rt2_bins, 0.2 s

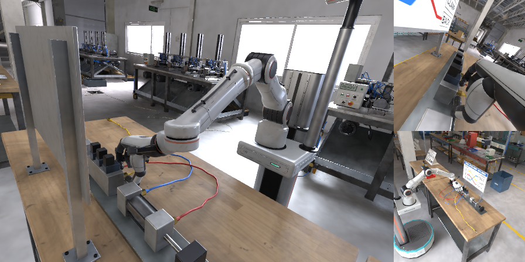R 790 -137 45, 17 -27 -95, -7 -96 26, 19, tips 23 37 154, 24 95 157, 9 61 100, -14 58 86, -31 57 78. Base. Camera 1067 422 445, -68 -64 -35, -71 70 11

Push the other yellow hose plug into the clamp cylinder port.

0 128 128 129 128 128 128 218 128 128 128 129 128 128 128 128 130 128 128 129 129 127 133 128 128 128
